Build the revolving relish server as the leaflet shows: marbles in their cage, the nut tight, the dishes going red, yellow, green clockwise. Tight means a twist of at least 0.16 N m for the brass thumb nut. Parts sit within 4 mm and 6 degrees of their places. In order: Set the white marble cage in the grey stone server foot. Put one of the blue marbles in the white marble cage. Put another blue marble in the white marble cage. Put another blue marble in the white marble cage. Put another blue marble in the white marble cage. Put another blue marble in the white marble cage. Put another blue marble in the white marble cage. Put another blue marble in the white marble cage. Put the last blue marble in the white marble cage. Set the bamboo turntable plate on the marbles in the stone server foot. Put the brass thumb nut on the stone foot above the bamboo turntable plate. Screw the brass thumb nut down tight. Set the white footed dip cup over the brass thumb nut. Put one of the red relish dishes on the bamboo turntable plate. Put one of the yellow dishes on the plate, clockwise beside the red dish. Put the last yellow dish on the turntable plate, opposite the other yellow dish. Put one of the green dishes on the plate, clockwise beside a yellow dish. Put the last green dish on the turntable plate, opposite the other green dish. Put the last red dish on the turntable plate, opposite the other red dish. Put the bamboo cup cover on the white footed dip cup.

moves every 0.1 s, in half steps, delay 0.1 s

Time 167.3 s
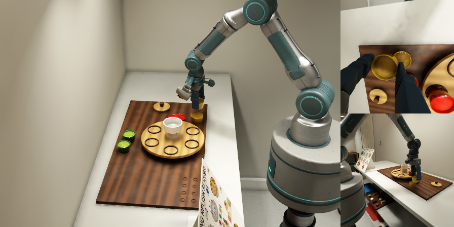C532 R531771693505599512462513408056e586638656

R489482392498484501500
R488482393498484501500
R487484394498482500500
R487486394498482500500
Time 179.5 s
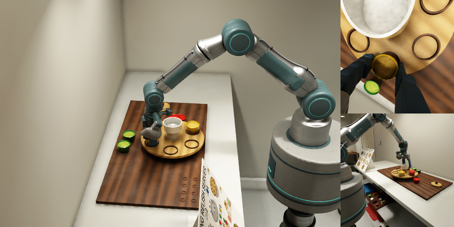C532 R484775630497599511524512404055e562654623

hold
hold
R503498499500500500512
R504498495
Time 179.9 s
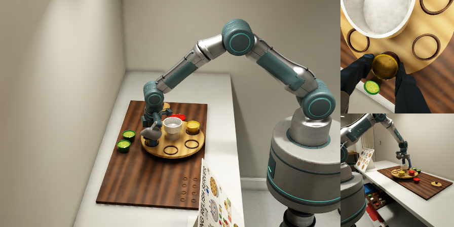C532 R484775630497599511524512404055e562653623

hold
hold
hold
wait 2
R503474499
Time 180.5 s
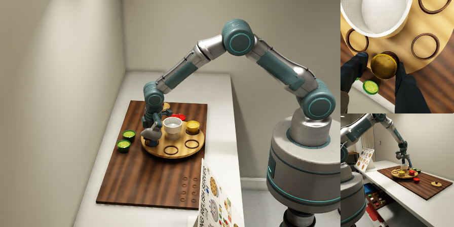C532 R484775629497599511524512404067e563653623

R503454497
R498440493499498502500
R489444494500494500500
R466458499500484500500
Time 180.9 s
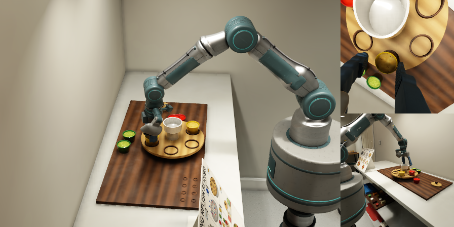C532 R484768628496599511524512404067e565650623

R446480504501476498500
R430502509501468498500
R421514511500466500500
R423528510500466500500
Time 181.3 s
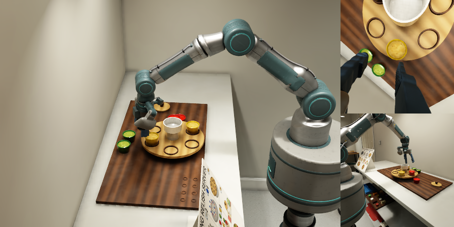C532 R474763629496599511539512409067e561655623

R432538508500470500500
R452542506499478502500
R475540504500488503500
R493526502
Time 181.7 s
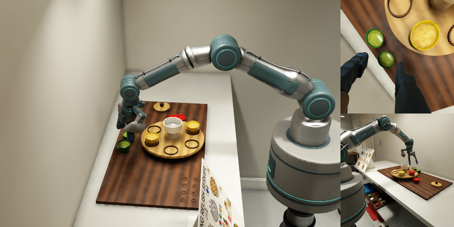C532 R459770630494599509558511419067e552670625

R500514500
hold
hold
hold
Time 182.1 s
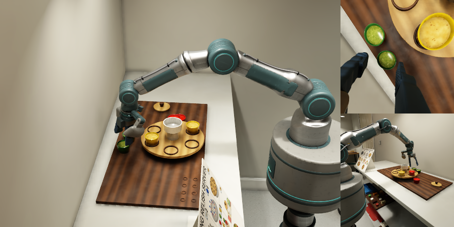C532 R458774631493599510559512420067e550672624

R500518503
R499538504
R498550506
R498542506
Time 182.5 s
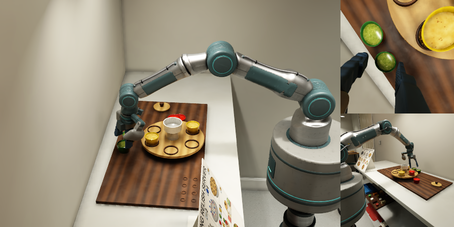C532 R458780631493599510559512420067e549675625

R500532506
R502520504
R502508501
hold
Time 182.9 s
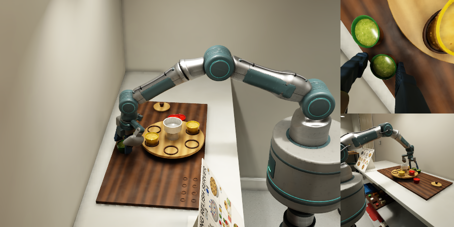C532 R457786632493599510559512420067e547679625

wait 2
R503498503500500500460
R500498506500500500460
R499496504500500500460
R502496501
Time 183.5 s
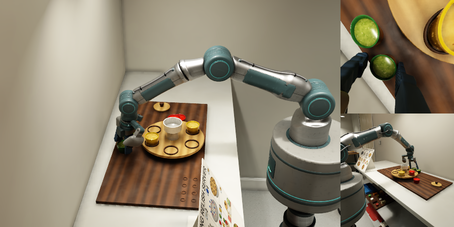C532 R457786632493599510559512420066e547680625

R503496500498498499490
R503496500500500500490
R502498501499500502490
hold
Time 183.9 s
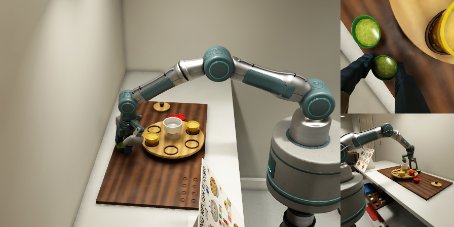C532 R457786632494599509559511420056e547680625

hold
hold
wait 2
R504474501500500500500
R506450500
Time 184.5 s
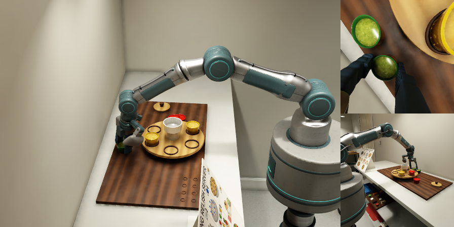C532 R456786632493599509559511420056e547680626

R510420501500502500500
R518404500
R531396497500504500500
R545400496500506500500
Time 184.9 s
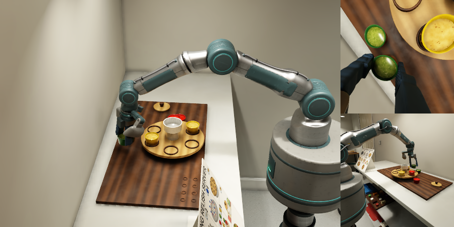C532 R458773632493599509559511420056e551671626

R561410496500510500500
R573422495501512498500
R589440493501514498500
R599456491500516497500
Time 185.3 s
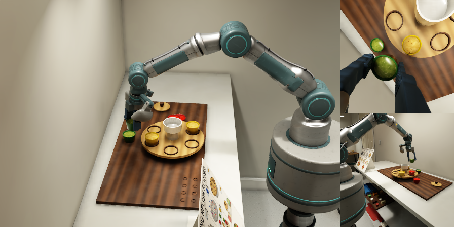C532 R469755631493599510553512416056e562654625

R606472492498518499500
R608484492498518499500
R610492492501518498500
R609496490501516498500
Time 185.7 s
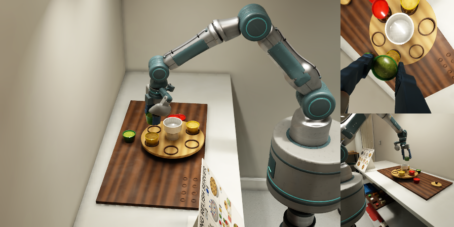C532 R490749630494599510543512410056e577639624

R609502490501516498500
R607508491499518497500
R603522492499518497500
R591540495500514500500
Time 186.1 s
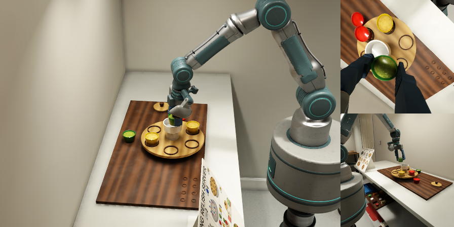C532 R512750628496599511532512406056e592629623

R563564496500510500500
R535578497
R515576499
R506560500
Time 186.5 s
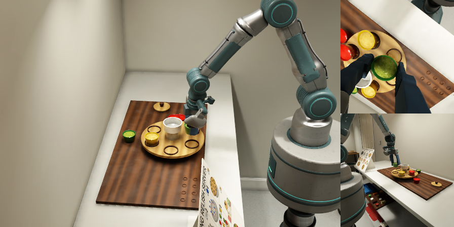C532 R526762627497599511524512404056e593629623

R504536499
R504518501
R502504501
hold
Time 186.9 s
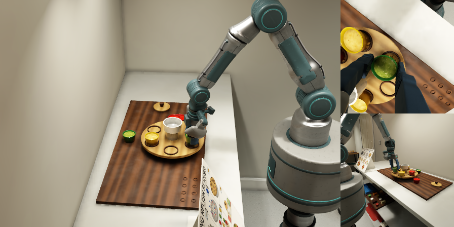C532 R526771627497599511524512404056e587632622

hold
hold
R502506501
R503516499
R503518499502500501500
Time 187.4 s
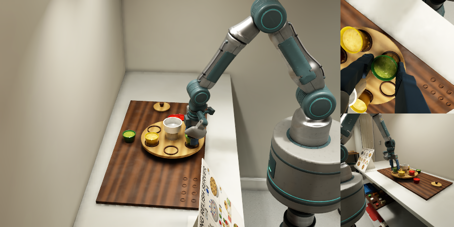C532 R526772627497599511524512404056e586632622

R504512501
hold
hold
hold
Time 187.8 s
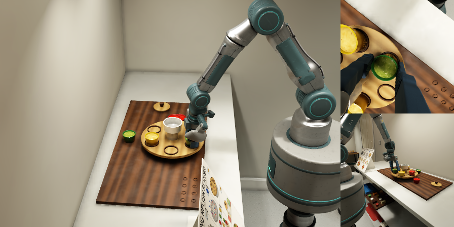C532 R526775627497599512524513404056e584634622

hold
R501498498500500500511
R502498494
hold
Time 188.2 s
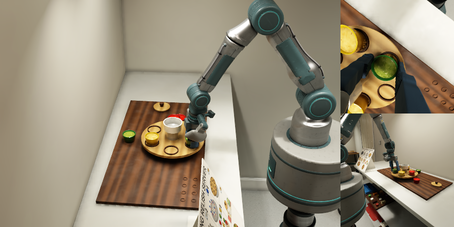C532 R526775627497599512524513404056e584634622

hold
hold
hold
hold
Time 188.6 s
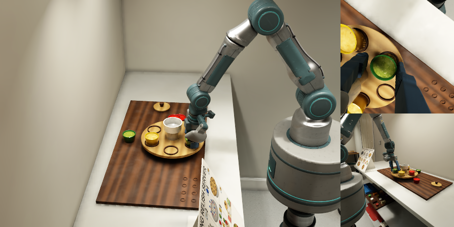C532 R526775626497599512524513404067e584634621

hold
hold
R503476497
R504450495
